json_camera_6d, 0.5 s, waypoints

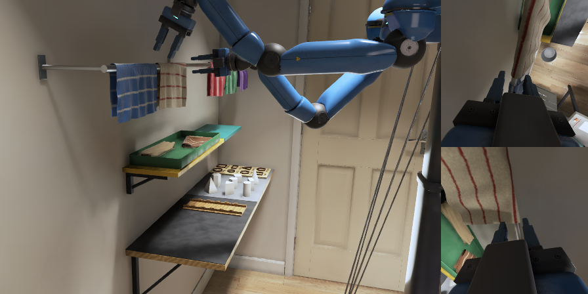R -89 -294 1410, -96 3 28, -9 -98 -19, 35. L -173 -297 1215, -45 84 31, 85 51 -13, 41. Base. Camera 1468, 2 -98 -22
{"right": {"position": [-0.089, -0.294, 1.410], "rotation": [-0.269, 0.203, -0.942, -0.085, -0.979, -0.187], "gripper": 0.035}, "left": {"position": [-0.173, -0.297, 1.215], "rotation": [0.264, -0.206, 0.942, 0.852, 0.507, -0.128], "gripper": 0.041}, "base": [0.000, 0.000, 0.000]}

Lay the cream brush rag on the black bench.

{"right": {"position": [-0.126, -0.295, 1.409], "rotation": [-0.265, 0.208, -0.942, -0.203, -0.967, -0.156], "gripper": 0.035}, "left": {"position": [-0.185, -0.269, 1.230], "rotation": [0.264, -0.205, 0.942, 0.920, 0.346, -0.183], "gripper": 0.038}, "base": [0.000, 0.000, 0.000]}
